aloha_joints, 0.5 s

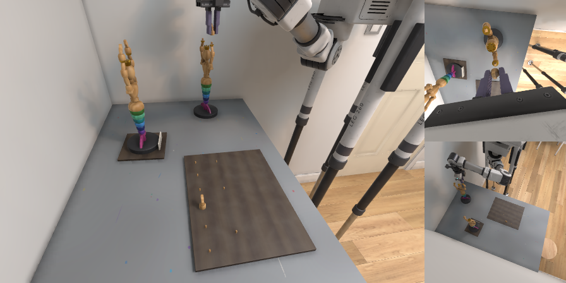R joints -41 114 65 111 57 102 -11, 597 -148 370, 0 -1 -100, -92 -38 1, 18. Torso joints 675. Base. Camera 679 697 495, -9 -79 -60, -100 9 3
[-0.722, 1.997, 1.128, 1.941, 0.997, 1.782, -0.201, 0.16, 0.675, 0.000, 0.000, 0.000]

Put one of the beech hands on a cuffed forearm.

[-0.717, 1.967, 1.175, 1.989, 1.038, 1.735, -0.219, 0.10, 0.675, 0.000, 0.000, 0.000]
